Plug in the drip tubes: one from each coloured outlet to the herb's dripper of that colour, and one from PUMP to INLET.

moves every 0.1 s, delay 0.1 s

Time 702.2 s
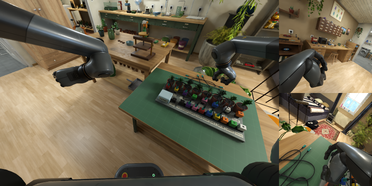C548 R635608368502600509589503454007t517530608i525563609m506544575r487540567e604533290 L417571336438555555572514568000t513447599i524460599m506455567r487458559e415499280 E499547

R519533511492499502500 Lt500514508i501486510m500500498r500500499
R514525508494499501500 Lt500515509i501485511m500501503r500501504
R507513504497499500500 Lt500513507i501487508m500501506r500502506
Lt501505502i501496502m500501504r500501503
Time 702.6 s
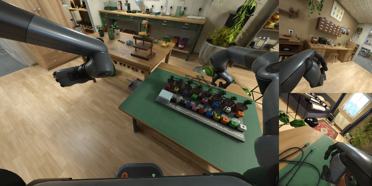C548 R641619370500600499589500455007t517530608i525563609m506544575r487540567e598546298 L417571336437555555572514568000t513459606i524447608m506456568r487459561e415499280 E499547

Lt502494497i500506496m500500501
R500499500 Lt505482489i499516488m500500498r500499498
Lt507476482i499521481m500500497r500499498
Lt505483488i499515487m500500497r500500497
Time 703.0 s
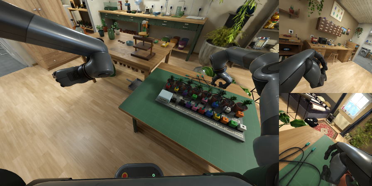C548 R641619371500600500590500455007t517530608i525563609m506544575r487540567e598546299 L417571336437555555572514568000t513449600i524457601m506456568r487458561e415499280 E499547

R500504500 Lt501512507i501489508m500500497r500499497
R501517499 Lt500514509m500500499r500500499
R503531498 Lt500513507i501487508m500500503r500501503
R502533499 Lt500508503i500493503m500500506r500501505
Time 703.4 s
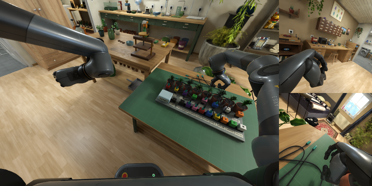C548 R642626370500600500589500455007t517530608i525563609m506544575r487540567e597550300 L417571336437555555572514568000t513458606i524449608m506456567r487459559e416499280 E499547

R501529500 Lt501502500m500499500r500499500
R500521500 Lt503488493i499512492m500500499r500500499
R499515499 Lt506478485i499520484m500500498r500500498
R499509500 Lt507476482i499521481m500500498r500500498
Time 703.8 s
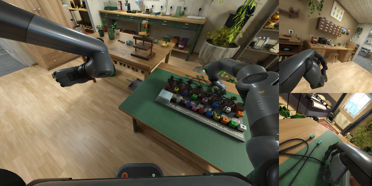C548 R642636370500600500590500456007t517530608i525563609m506544575r487540567e595558301 L417571336437555555572514568000t513454603i524453604m506456568r487459560e416499280 E499547

R500505500 Lt505484490i499514489m500500497r500499497
R500505500t501500500 Lt500513508i501486510r500499498
Lt500514509i501485511m500501502r500501503
Li501487508m500501505r500502506
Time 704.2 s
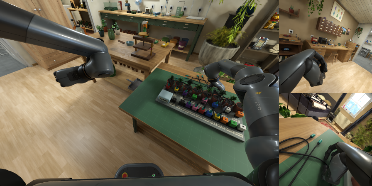C548 R642637371501600500589500455007t517530607i525563608m506544575r487540567e595558301 L417571336438555555572514568000t513450602i524456603m506455566r487458558e416499281 E499547

Rt501499501i500501501 Lt501503501i500498500r500501504
Rt501502501i500498501 Lt501501500i500500499m500500497r500499498
Rt500504501i499496501 Lt503488493i499511493m500500497r500499498
Lt506480486i499518486r500499498
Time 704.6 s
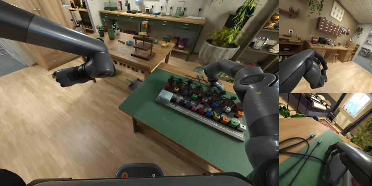C548 R642637371501600500589500455004t517531607i525561608m506544575r487540567e595558301 L417571336437555555572514568000t514457605i524450606m506456567r487458560e416499281 E499547

Ri500496501 Lt506479484i499518484m500500497r500499497
R500505500499500501500t500502501i500496501 Lt504487491i499511491
Ri500496500 Lt500514509i501486510m500499499r500500499
R499505500t500503500i499496500 Lt500515509i501485510m500501504r500501503
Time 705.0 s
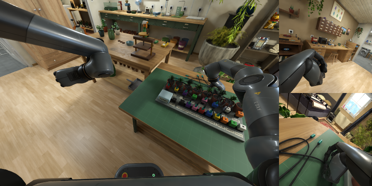C548 R643637371500600500589500455000t517534607i525556608m506544575r487540567e595559302 L417571336437555555572514568000t513449600i524458601m506456565r487458558e416499281 E499547

Rt500503500i500496500 Lm500501506r500502506
Rt500503501i500496501 Lt501504501i500496501m500500503r500501503
Rt500503501i500496501 Lt502494496i499506496m500499499r500500499
Rt500503501i500496500 Lt505482489i499517488r500499498
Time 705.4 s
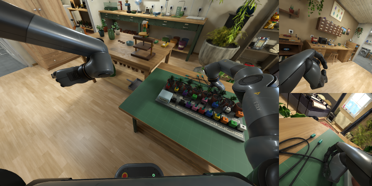C548 R642637371500600500589500455000t517537607i524552609m506544575r487540567e595559302 L417571336437555555572514568000t514458605i524449606m506456569r487459561e416499281 E499547

Rt500504500i500496499 Lt507476483i499521482m500500498r500499498
Rt500502499i500497499 Lt505483489i499515488m500500497r500499497
Rt501507497i499493496m500500497r500500497 Lt501512507i501489508
Rt502511494i499489493 Lt500515508i501486510m500501500r500501500
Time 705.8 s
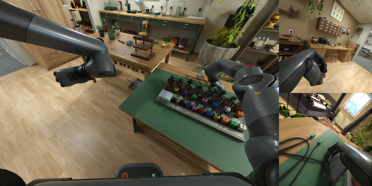C548 R642637371500600500589500455000t517537607i524551609m506544574r487540566e595559302 L417571336437555555572514568000t513449600i524458601m506455566r487458558e416499281 E499547

Rt502512494i499489493m500500497r500500497 Lt500513507i501487508m500501504r500501504
Rm500500497r500500497 Lt501503501i500497501m500501505r500501505
Rm500500497r500500497 Lt501501500i500499500m500499499r500499499
Rm500500497r500500497 Lt503488493i499511492m500499498r500499499
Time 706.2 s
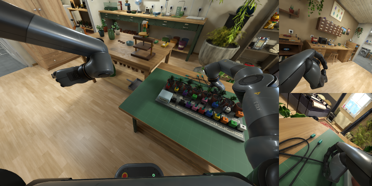C548 R642637371500600500589500455000t518537607i524551608m506544570r487540562e595559302 L417571336437555555572514568000t513458605i524448607m506456569r487459561e416499280 E499547

Rm500500497r500500497 Lt505480486i499518485r500500498
Rm500500497 Lt505480485i499518484m500500497r500499497
R500503499m500500497r500501497 Lt504488492i499511492
R500497499500501501500m500500497 Lt500514509i501485511
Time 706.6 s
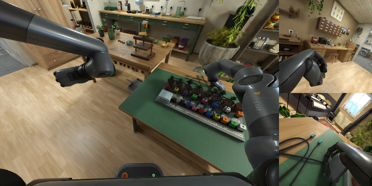C548 R642637371500600500589500455000t518537607i524551608m506544566r487541558e595558301 L417571336437555555572514568000t513447598i524460598m506455565r486457557e416499280 E499547

R500488500500502501500m500501498 Lt500515509m500501503r500501503
R500475501500504502500r500501499 Lm500501506r500502506
R500465502500505502500t502512494m500501499 Lt501504502i500496501m500500504r500501503
R500456503502505503500 Lt502494497i500506496m500500501
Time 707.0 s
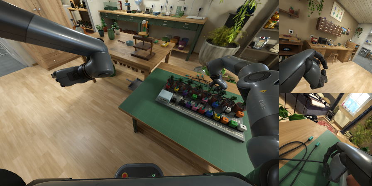C548 R642627371498600501587502450000t518537607i524551609m506545564r487542557e595554301 L417571336437555555572514568000t513460607i525446609m506456569r487459562e415499280 E499547

R500451504503504503500r500501500 Lt505482489i499517488m500500499
R500449506504504503500i499488492 Lt507476482i499521481m500500497r500500498
R500449507506504503500 Lt505483488i499515487m500500497r500499497
R500449509507504502500 Lt501511507i501489508m500500497
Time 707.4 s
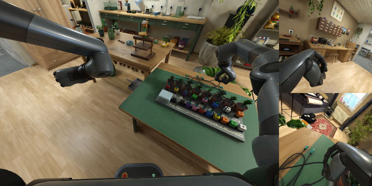C548 R642608373494600506584509446000t518537607i524551609m506545563r486543556e597546300 L417571336437555555572514568000t514447599i524459599m506456567r487459560e415499280 E499547

R500450510508503501500 Lt500514509m500500499r500500499
R499451511510502501500 Lt500513507i501487508m500501503r500501504
R500451513511501501500t502513493 Lt500509503i500492503m500500506r500502506
R501452514512500500500 Lt501502500i500499500m500500501r500500501
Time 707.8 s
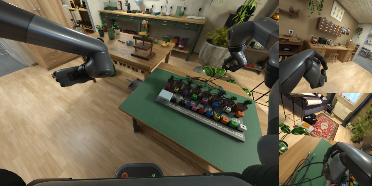C548 R642584379492597522581519445000t518537608i524551609m506545563r486543557e596535298 L417571336437555555572514568000t513460607i525446608m506456569r487459562e415499280 E499547

R500453516513500499500 Lt503487493i499512492m500500499
R500454518514500498500 Lt506477485i499521484m500500498
R499456520515499497500 Lt507476482i499521481m500500497r500499498
R500457521516498495500 Lt506485489i499514489r500499497
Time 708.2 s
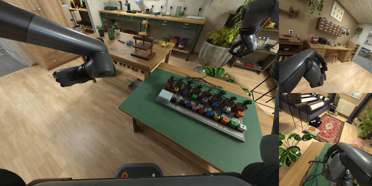C548 R642563387494591542582528450000t518537608i524551609m506545563r486543557e594529297 L417571336437555555572514568000t514447599i524460599m506456567r487458560e416499280 E499547

R500459522517497494500 Lt500514508i501486510m500500498r500500498
R500464525517497494500 Lm500501503r500501502
R500469526516497494500 Li501487508m500501505r500502505
R500475524514496494500 Lt501503501i500497500m500500505r500501505
